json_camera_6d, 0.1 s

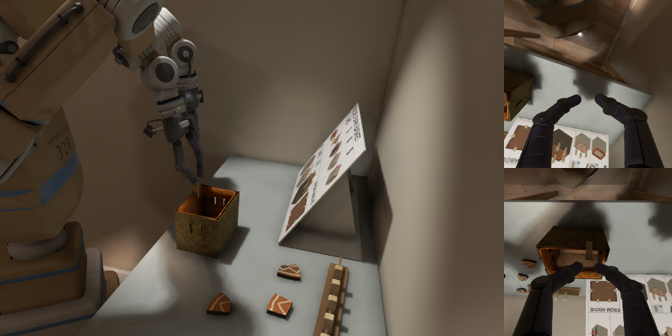R -129 16 789, 28 91 31, 28 -39 88, 16, tips 0 -16 146, 0 17 146. L -158 -85 967, 8 88 46, -14 -45 88, 20, tips 0 19 146, 0 -18 146. Base. Camera 495, 6 -91 -41
{"right": {"position": [-0.129, 0.016, 0.789], "rotation": [-0.918, 0.157, 0.364, 0.282, -0.388, 0.878], "gripper": 0.016, "thumb": [0.000, -0.016, 0.146], "index": [0.000, 0.017, 0.146]}, "left": {"position": [-0.158, -0.085, 0.967], "rotation": [-0.986, 0.138, -0.089, -0.142, -0.447, 0.883], "gripper": 0.020, "thumb": [0.000, 0.019, 0.146], "index": [0.000, -0.018, 0.146]}, "base": [0.000, 0.000, 0.000]}

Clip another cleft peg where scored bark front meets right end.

{"right": {"position": [-0.100, 0.019, 0.770], "rotation": [-0.916, 0.154, 0.371, 0.290, -0.385, 0.876], "gripper": 0.019, "thumb": [0.000, -0.018, 0.145], "index": [0.000, 0.018, 0.146]}, "left": {"position": [-0.158, -0.085, 0.967], "rotation": [-0.986, 0.138, -0.089, -0.142, -0.448, 0.883], "gripper": 0.020, "thumb": [0.000, 0.019, 0.146], "index": [0.000, -0.018, 0.146]}, "base": [0.000, 0.000, 0.000]}
